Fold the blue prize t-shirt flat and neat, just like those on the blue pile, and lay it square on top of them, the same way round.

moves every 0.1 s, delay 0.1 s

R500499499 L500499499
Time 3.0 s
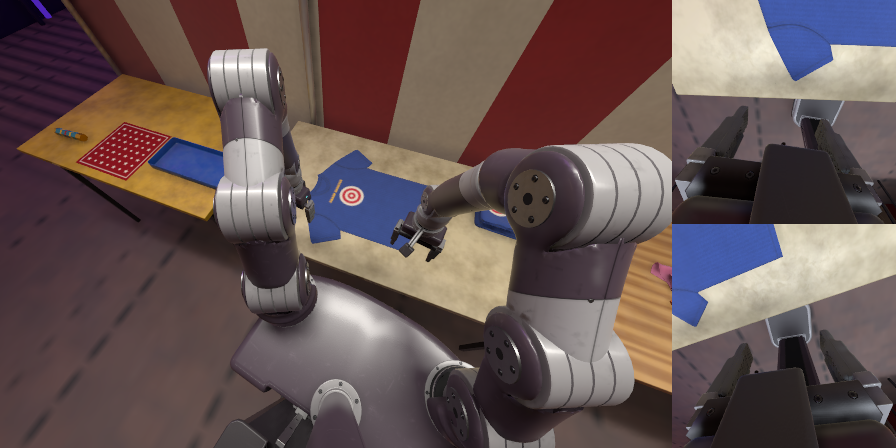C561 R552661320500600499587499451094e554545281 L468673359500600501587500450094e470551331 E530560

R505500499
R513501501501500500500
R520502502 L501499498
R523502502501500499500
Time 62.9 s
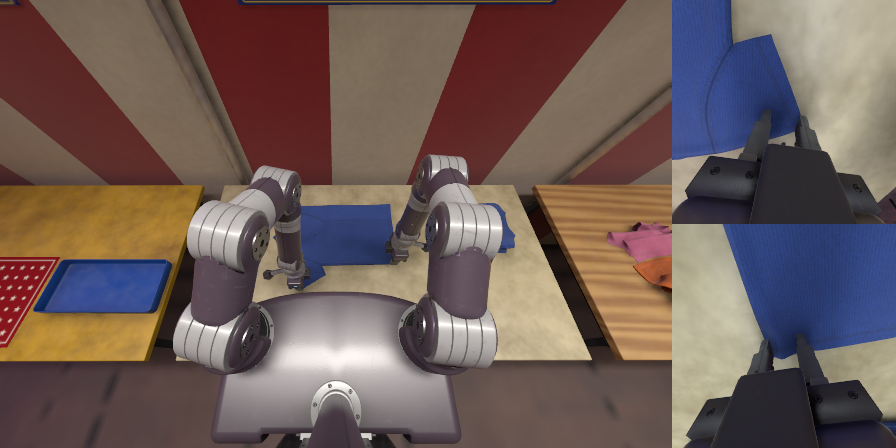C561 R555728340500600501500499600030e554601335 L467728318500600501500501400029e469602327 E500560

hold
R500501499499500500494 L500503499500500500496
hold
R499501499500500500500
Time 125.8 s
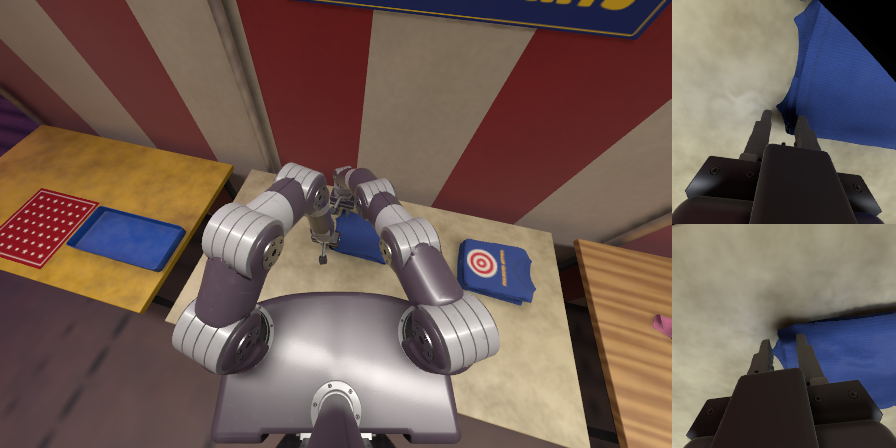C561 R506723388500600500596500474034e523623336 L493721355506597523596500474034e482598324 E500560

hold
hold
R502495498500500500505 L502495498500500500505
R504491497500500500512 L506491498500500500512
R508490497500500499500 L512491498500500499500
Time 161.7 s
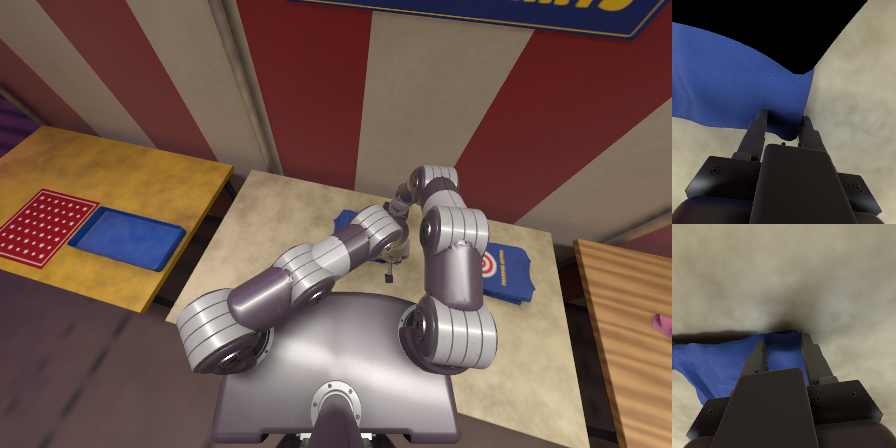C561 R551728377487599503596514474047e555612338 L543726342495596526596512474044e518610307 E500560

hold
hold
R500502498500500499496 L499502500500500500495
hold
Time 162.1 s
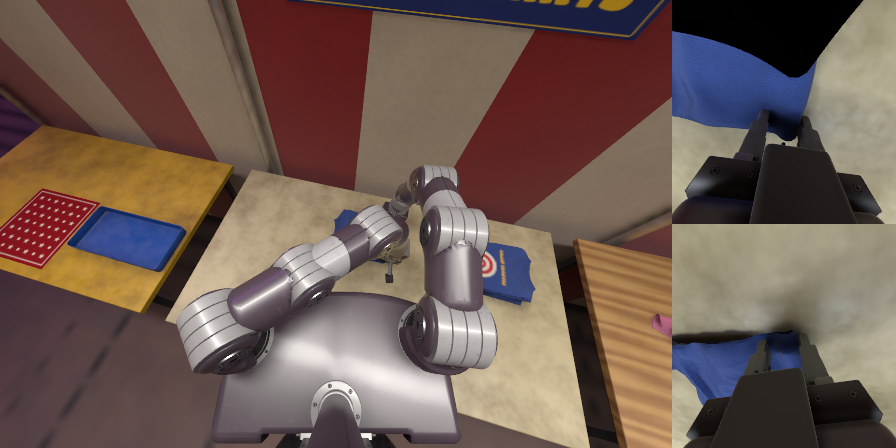C561 R551728377487599504596514474041e555612338 L544726342495596526596512474041e518610307 E500560

hold
hold
R500503498499500500495 L499501499500500499496
hold
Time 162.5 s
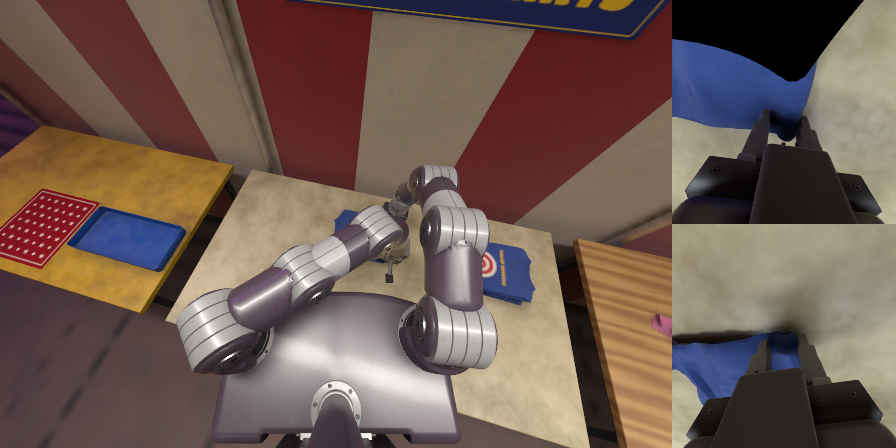C561 R551728377487599504596514474034e555611338 L543726342494596526596513474034e518611307 E500560

L500502500
hold
R500503498500500499494 L500502499500500500495
hold
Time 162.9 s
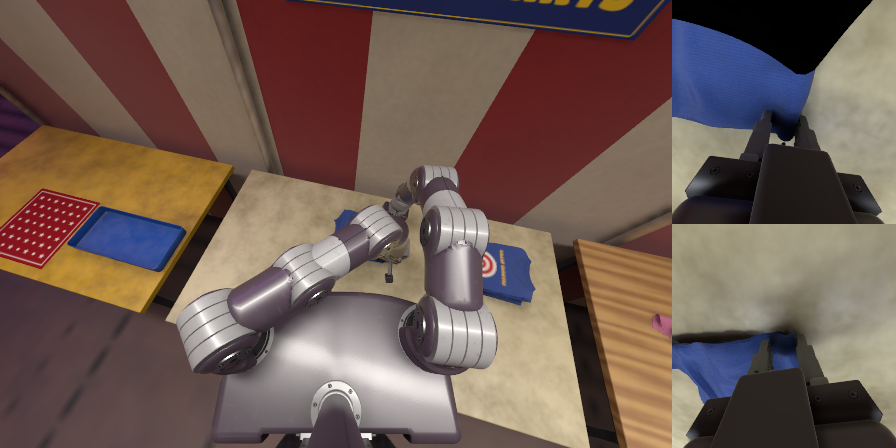C561 R551728377486599504596514474030e555612338 L543726342495596526596512474030e518610308 E500560

hold
hold
R501503498500500499495 L500502499500500499495
hold
R500503498499500499490
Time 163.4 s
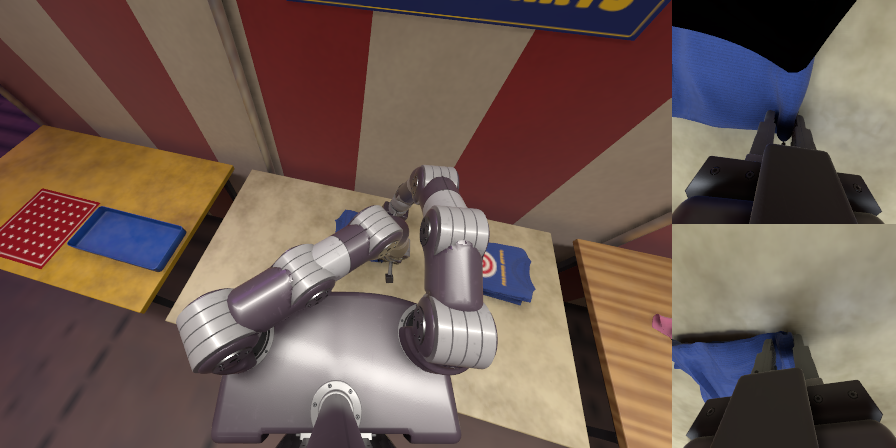C561 R551727377486599504596514474027e555612338 L543726342494596526596513474026e519611307 E500560

R500503498499500499490
L500502499500500499495
hold
hold
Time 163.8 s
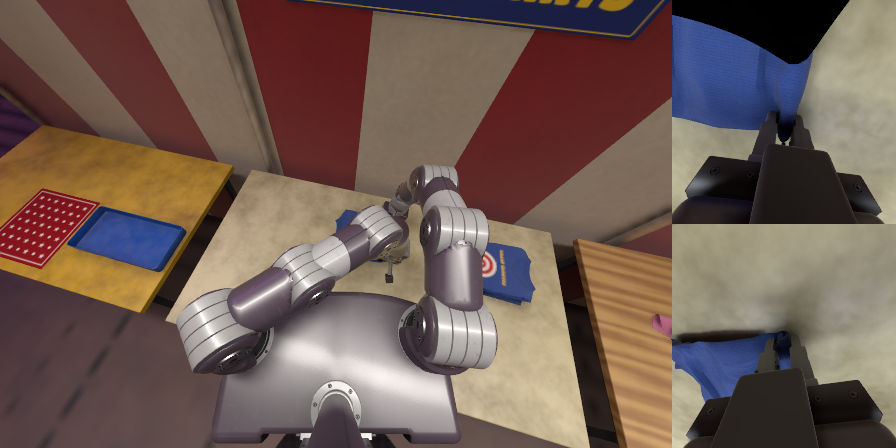C561 R551727377487599504596514474020e555612338 L543726342495596527596513474022e519610307 E500560

R500499500500500500510 L500499500500500500500
hold
R499500499500500500492
L499501499
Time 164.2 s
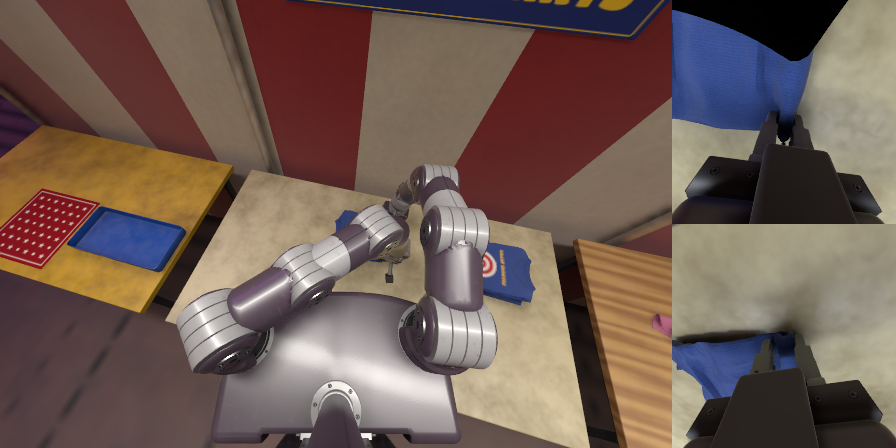C561 R551727377486599503596514474030e555611337 L543726342494596527596513474021e518610307 E500560

R499500499
hold
hold
R500501499500500499495
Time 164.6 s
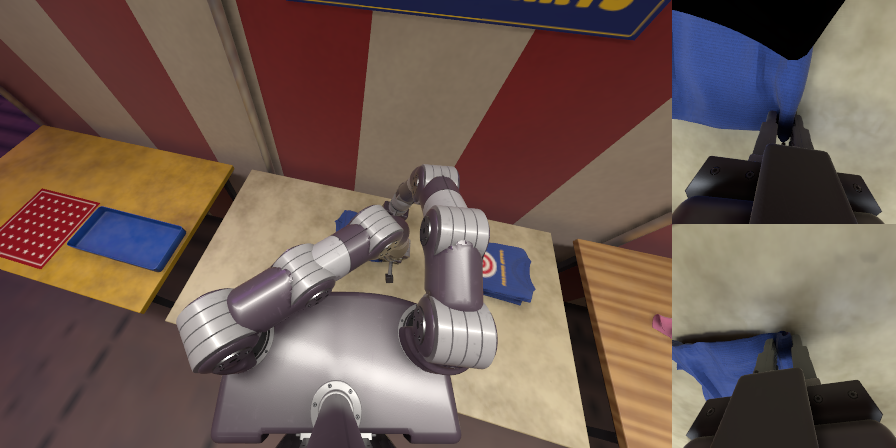C561 R551727377486599503596514474023e555611337 L543726342495596527596513474021e518610307 E500560

R500502499 L499501499500500500497
R500503498500500499494 L499502499500500500492
R500504498 L499503499
hold
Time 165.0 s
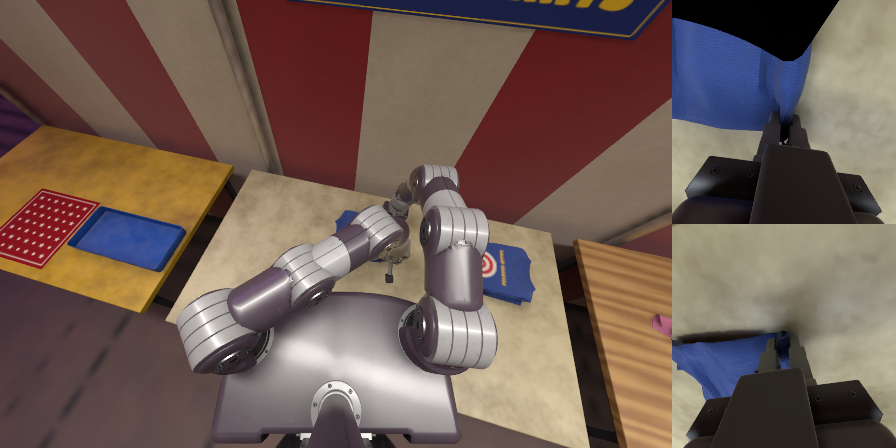C561 R551727377486599504596514474018e555611338 L543726342494596527596513474015e519610307 E500560

R500504498500500500492 L500503499500500499496
L500503499500500499496
R501504498500500499493 L500503499499500499493
hold
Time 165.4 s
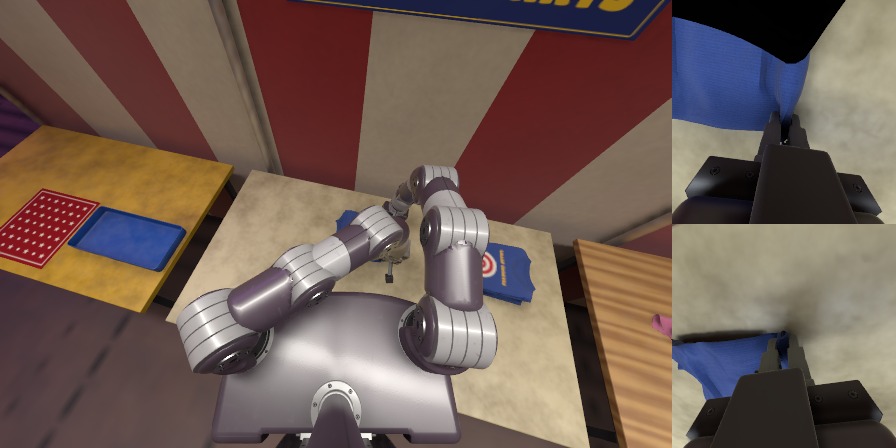C561 R551727377486599504596515474013e555612338 L544726342495596527596513474014e519610307 E500560

hold
L499503499500499500500
R500504498500500499494 L499503499500500500495
hold
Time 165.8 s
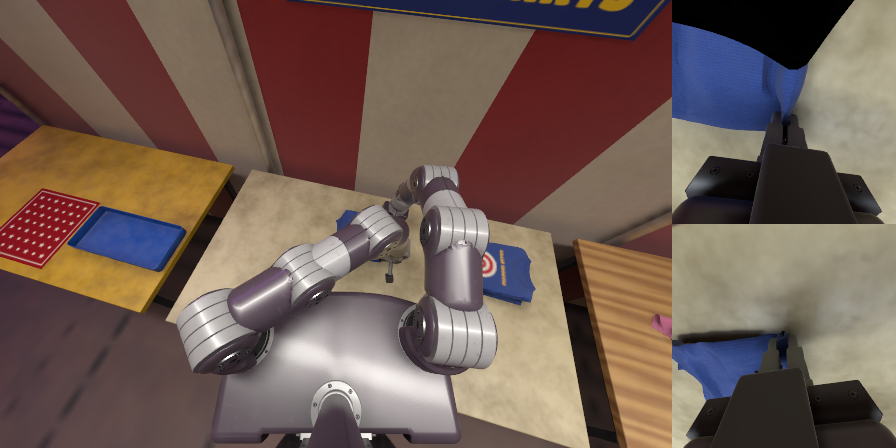C561 R551727377486599504596514474013e555612338 L544726342494596527596513474010e519610307 E500560

hold
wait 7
R499499498 L498499499
R498494498 L497493500
R496489499499500499500 L495488500
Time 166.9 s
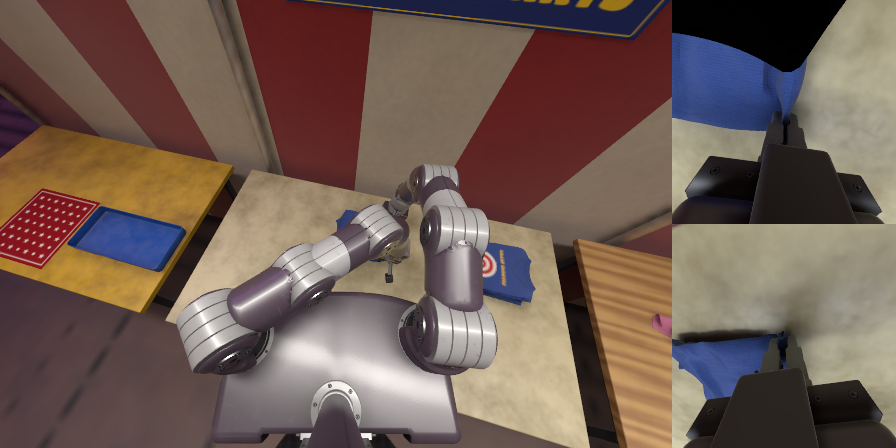C561 R551727377487599504596514474011e555611338 L543726342495596527596513474009e519610307 E500560

R494484500 L493484499
R493480499499500498500 L492481499
R493478499 L492479500500499499500
R492478500500501498500 L492479500
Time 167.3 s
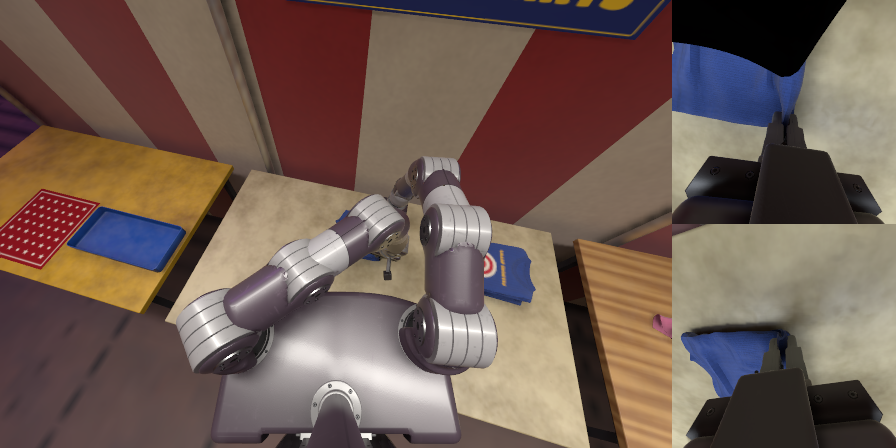C561 R548720377489599503596512474011e552605337 L541719342495596527596512474008e517603307 E500560

R492479501 L492479500500500499500
R492479501499500498500 L492479500499500499500
R492479500 L491479500499500498500
R492480500499500498500 L491481499
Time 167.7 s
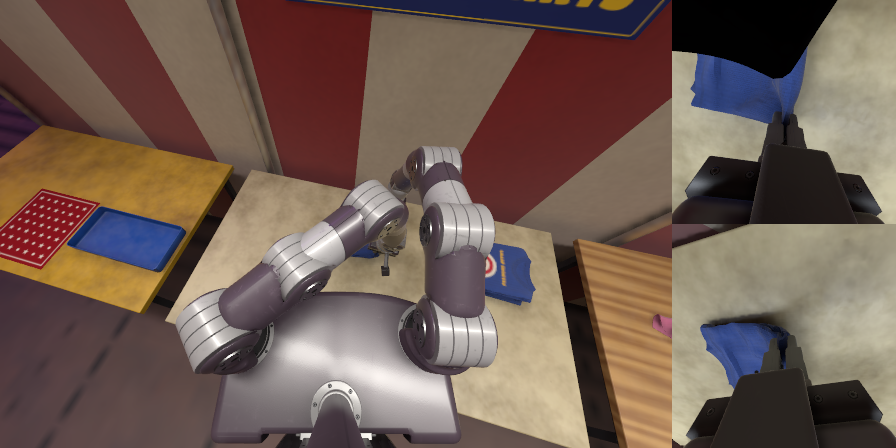C561 R546712377491600503596510474011e549597337 L538711342497596526596510474008e515593308 E500560

R493482500 L492483499500500498500
R494485499500500498500 L494486499
R495489499 L495489499499500499500
L497493499
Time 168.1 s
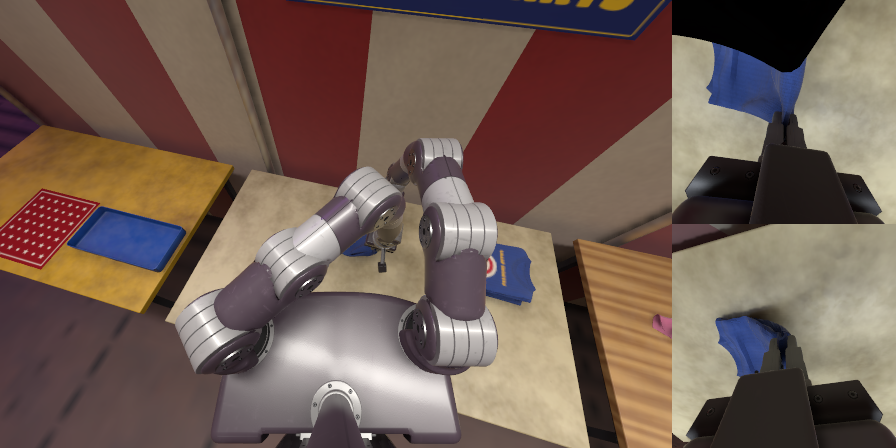C561 R543705377493600502596507474011e547591335 L535704343499597526596508474008e512586309 E500560

L498497499500500499500
R499499499
hold
hold
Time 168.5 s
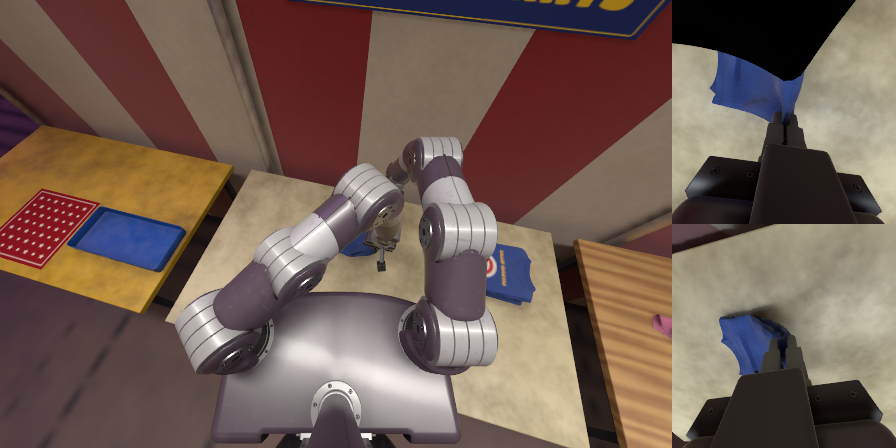C561 R543704377493600502596507474011e546590335 L535702343500597525596507474008e511584309 E500560

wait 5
R498496499499500499500 L498496499500500499500
R497492499499500498500 L496492498499500498500
R497490499 L495490498499500497500
R497489499500500497500 L495489498499500496500
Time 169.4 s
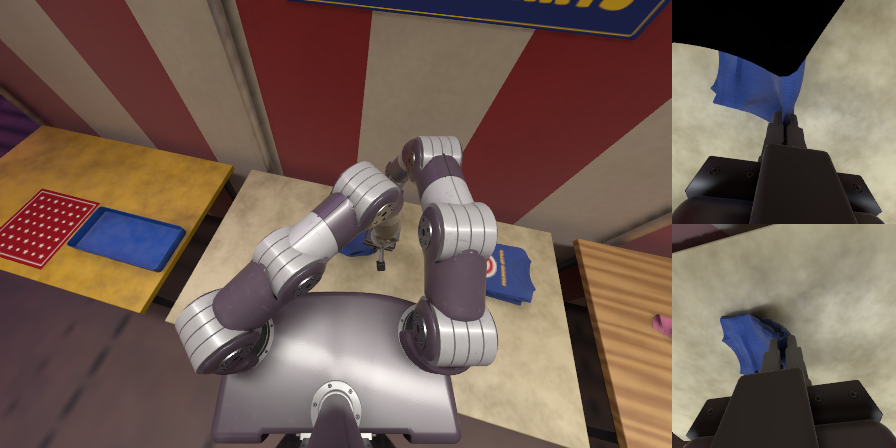C561 R542703377495600501596506474011e545589335 L534701343501597525596505474008e510582309 E500560

R497487499499500497500 L496488498499500496500
R496486499499501497500 L496487498499500495500
R496485498499501497500 L496486498499500495500
R497485498499500496500 L497485497498500494500
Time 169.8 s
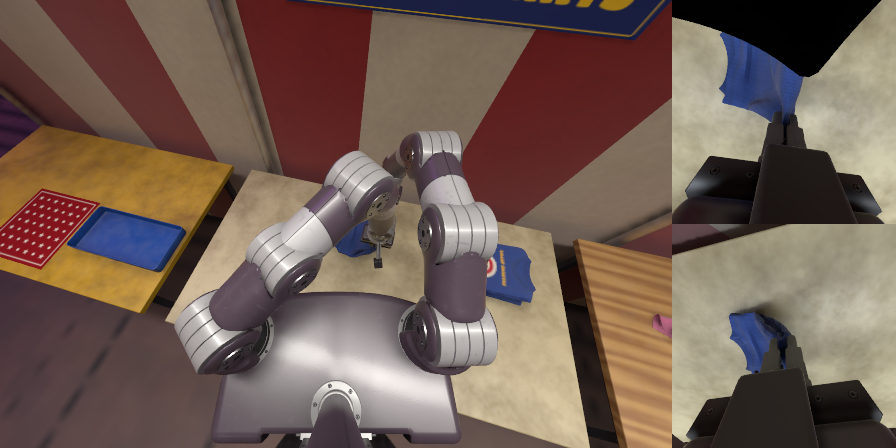C561 R541698377498600501596502474011e544585334 L533696342507597523596499474008e507577310 E500560

R498484498499500496500 L497485497498500494500
R498483497499500496500 L497484497498500493500
R498482497499500496500 L497483497498500493500
R499482497499500496500 L498483496498500492500
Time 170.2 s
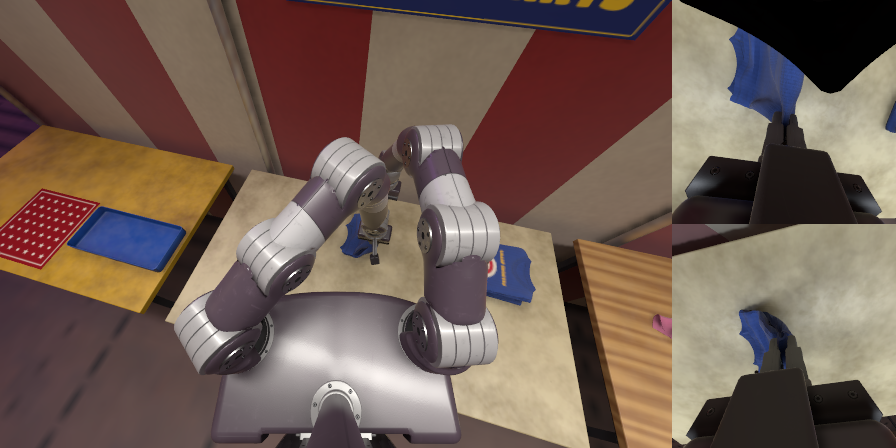C561 R541692377503600499596497474011e542581332 L533690342516597521596490474008e503571310 E500560

R500481496499500496500 L499482495498500492500
R501481495499500496500 L501481495497500491500
R502480495499500496500 L502481494497500491500
R504481495498500496500 L503482494497500491500
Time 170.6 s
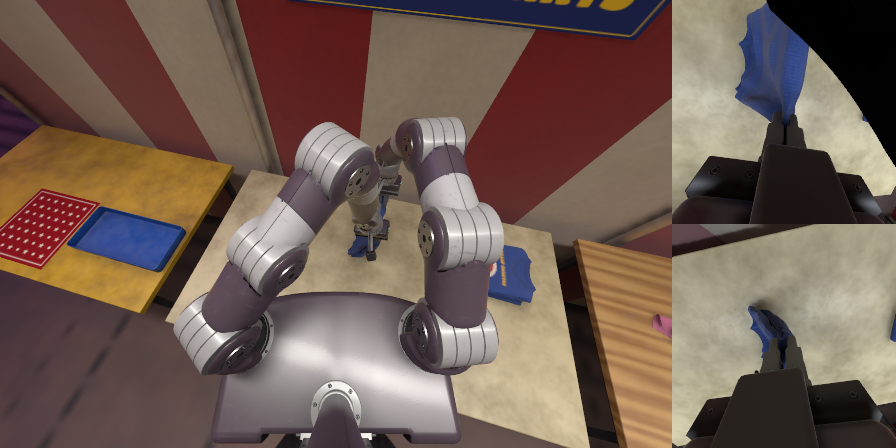C561 R541685376508600498596492474011e540575330 L533683341525595519595480474008e498564310 E500560

R505482495498500496500 L504483494497500491500
R506483494499500496500 L506484494497500490500
R506484495499500496500 L506485494498500491500
R506486495499500496500 L507486495498500492500
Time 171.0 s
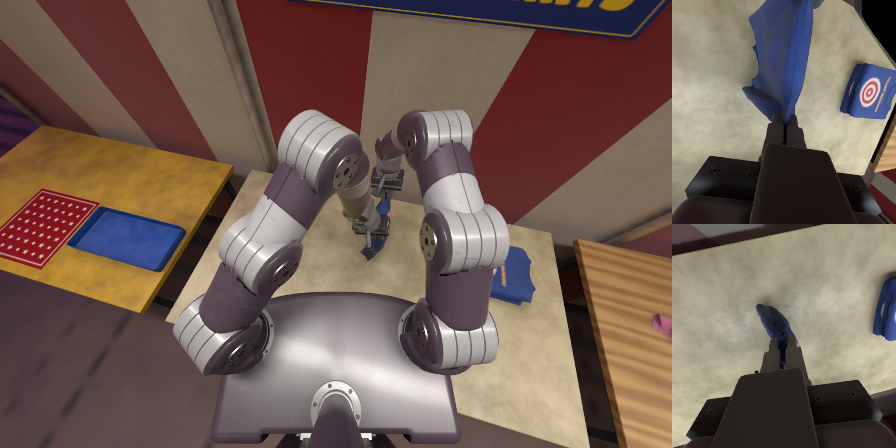C561 R543677374514599497596486474011e540570327 L535675339539591514591465475008e494559309 E500560

R507488495499500496500 L507489495498500493500
R509490495499500496500 L508491495498500493500
R510491495499501497500 L510492495498500494500
R510493495499500497500 L510492495499500494500
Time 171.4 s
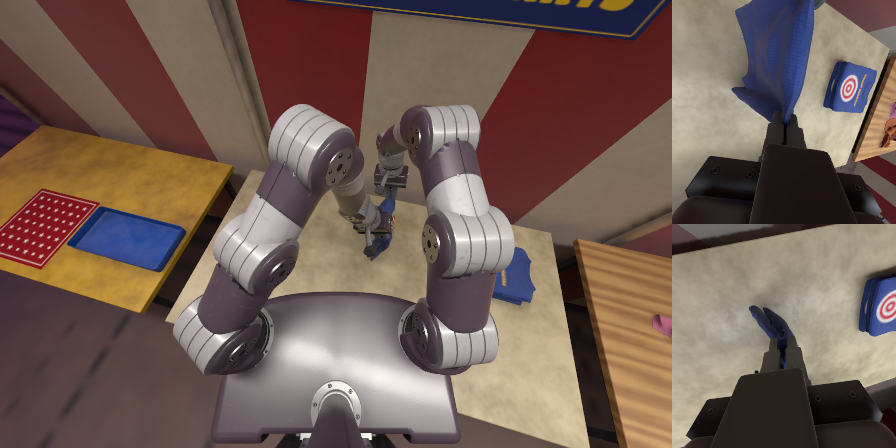C561 R547672372519598495595480475010e540567325 L538670337548587512586455477008e492557308 E500560

R510494495499500497500 L510493495499500495500
R509494495 L509495495499500496500
R508495496500500498500 L509496496499500496500
R507496497500500498500 L507496496499500496500
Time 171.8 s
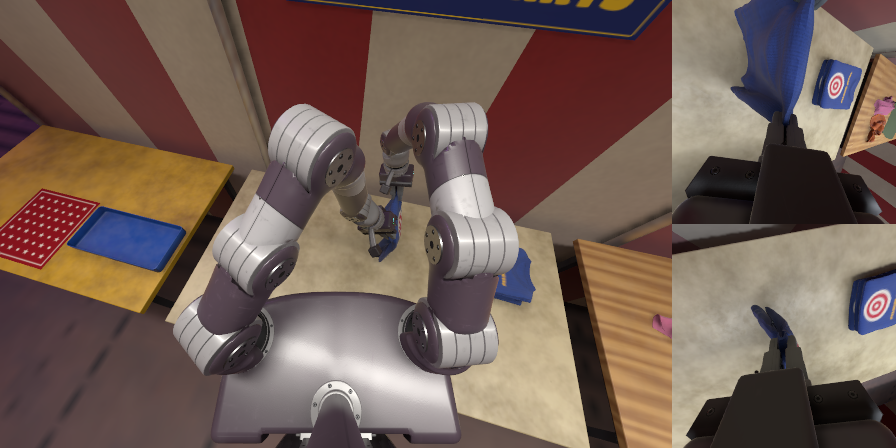C561 R551670371522597494594477475010e542565324 L543668336554584511583449478008e492557308 E500560

R504497498 L504497497
R501498499
hold
hold
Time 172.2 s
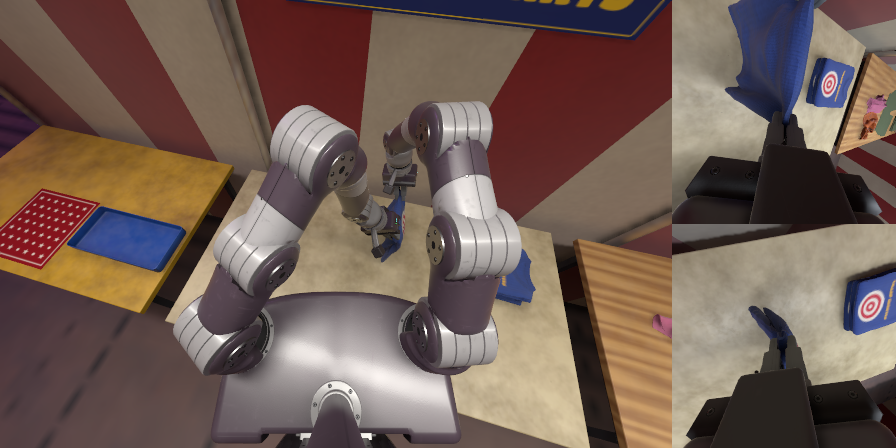C561 R553669370524597494594475475010e542564324 L545667335556582510582447478008e492557307 E500560

hold
hold
hold
hold
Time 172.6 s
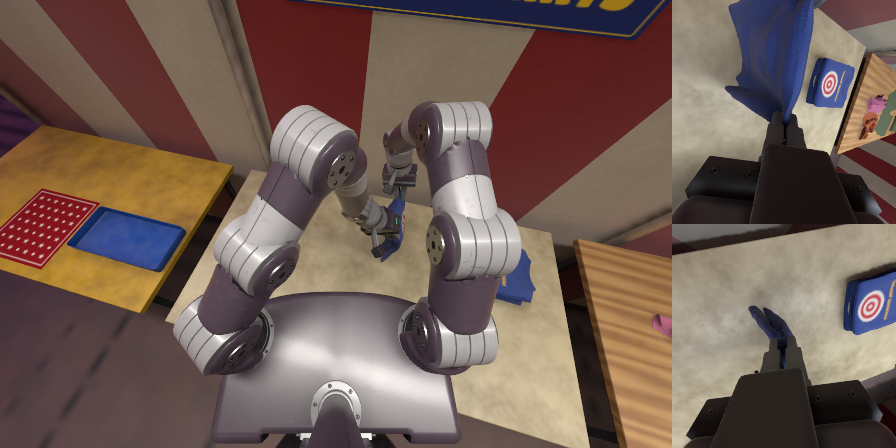C561 R553669370524597494594475475010e542565324 L545667335556582510582447478008e493557307 E500560

hold
hold
hold
hold
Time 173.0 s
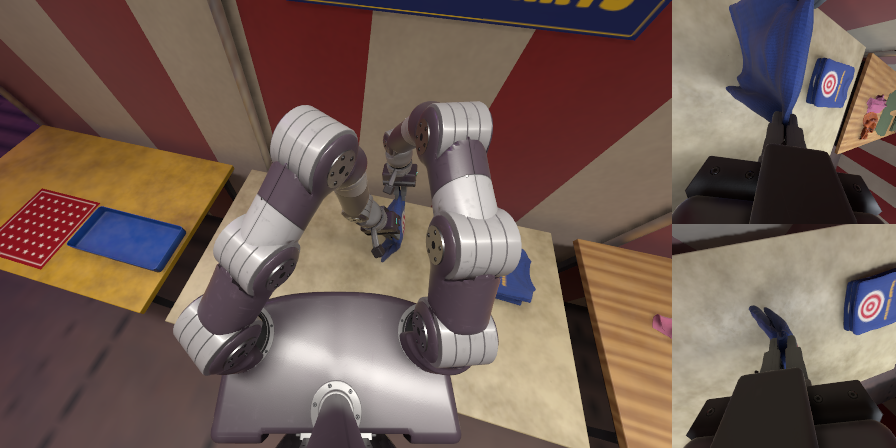C561 R553669370524597494594475475010e542565324 L545667335556582510582447478008e493557307 E500560

hold
hold
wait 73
R499497499 L499497499
R499490499e500492501 L499490499e500492500
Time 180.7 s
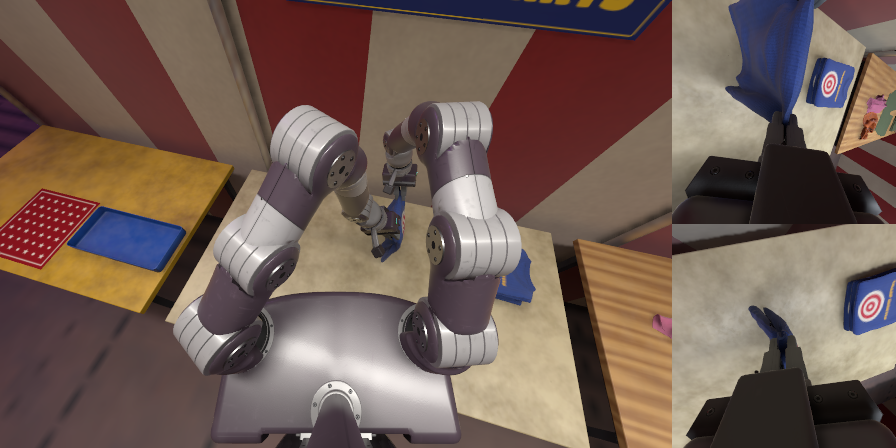C561 R553669370524597494594475475010e542565324 L545667335556582510582447478008e493557307 E500560

R499481499e500483501 L499482499e499483500
R499475499e500478500 L499475499e499478499
R499475498e500479499 L499475499e498478498
R499478499e500482500 L499478499e499480500
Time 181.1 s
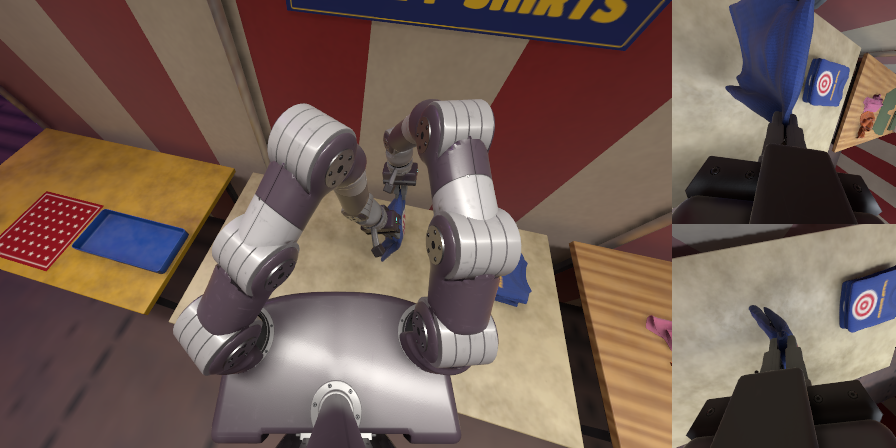C561 R553667370524597494594475475010e542565323 L545666335556582510582447478008e492557307 E500560

R500482499e500484502 L499483498e501483502
R500488499e500487504 L499489499e503488504
hold
hold
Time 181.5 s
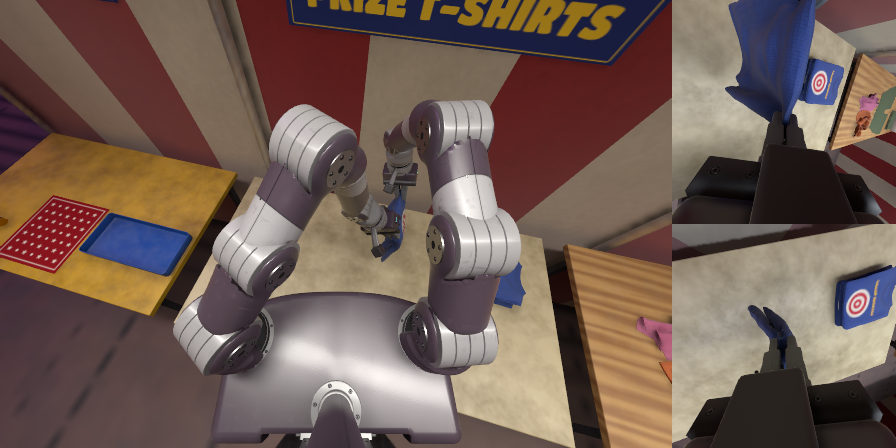C561 R553668370524597494594475475010e542564324 L545667335556582510582447478008e492557307 E500560

L499499498
hold
hold
hold
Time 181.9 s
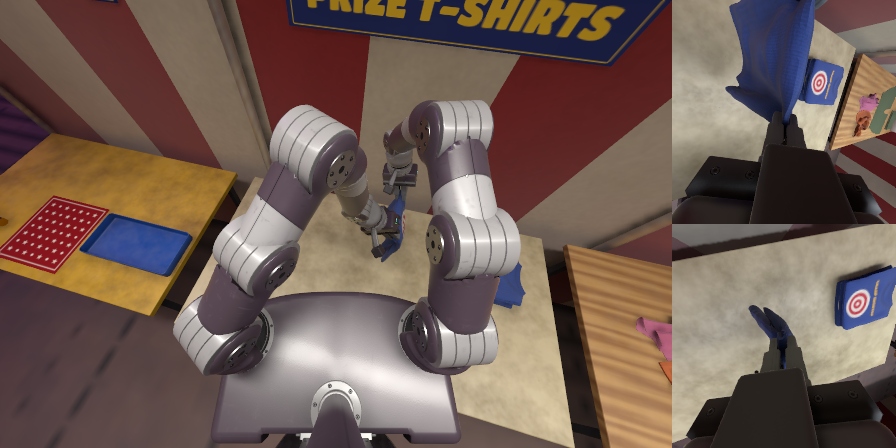C561 R553669370524597494594475475010e542564324 L545667335556582510582447478008e492557307 E500560

B499497500
B497490500
R500499499 B494479500
B492469500
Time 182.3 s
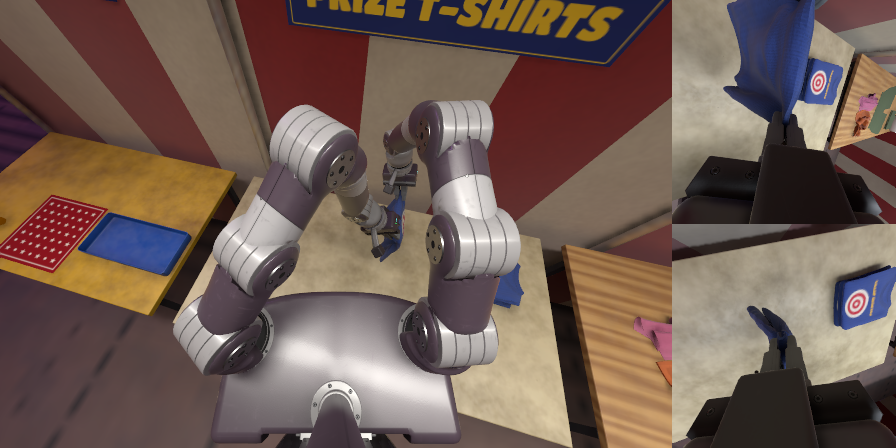C561 R554668370524597494593475475010e543564323 L546667335557582510581446478008e493557307 E500560

B489459500
B487451499
B484444499
B483439499
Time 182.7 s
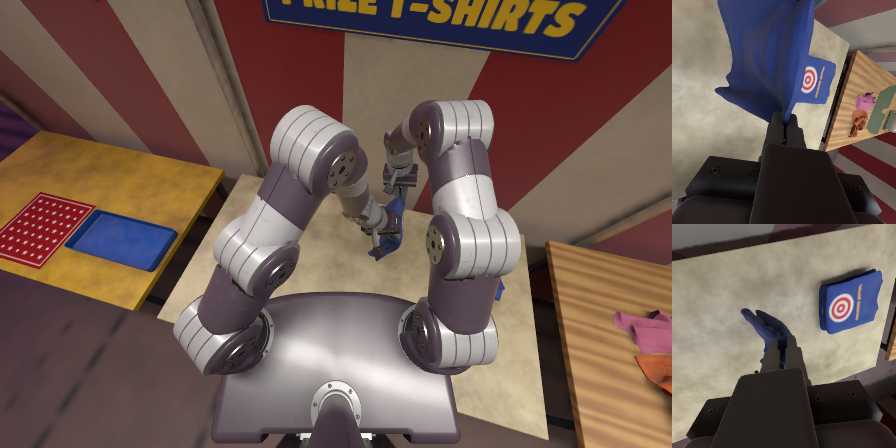C561 R553669370524597494594475475010e540564324 L545667335556582510582446478008e490557308 E500560

B482435500
B482434500
B482433499
B482435499
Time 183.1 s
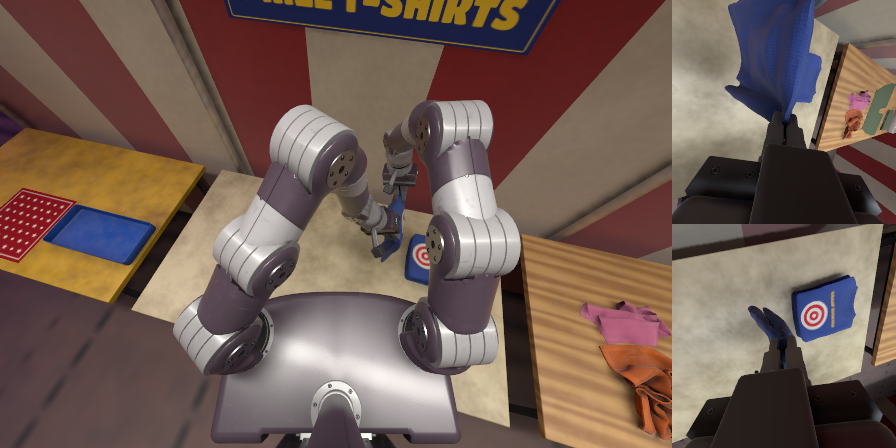C561 R553669370524597494594475475010e539564325 L545667335556582510582447478008e489557308 E500560

B483439499
B485445500
B487451500
B489459500
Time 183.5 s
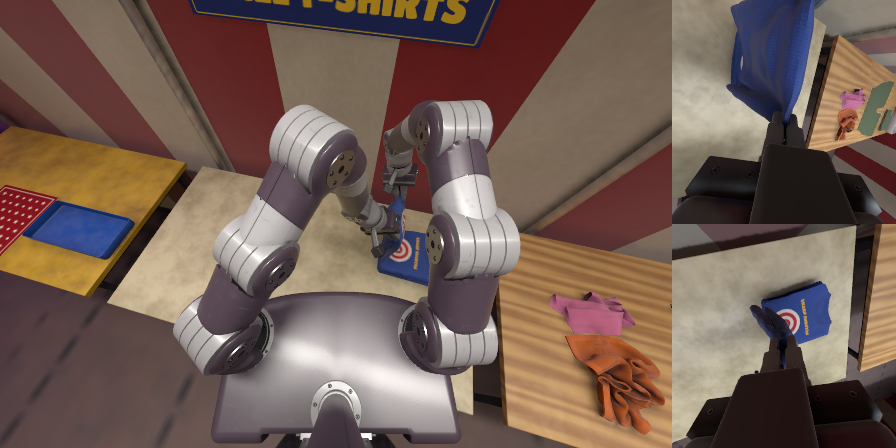C561 R552669370523597494594476475010e538564325 L544667335556582510582447478008e488557309 E500560

B491469499
B494479499
B497489500
hold
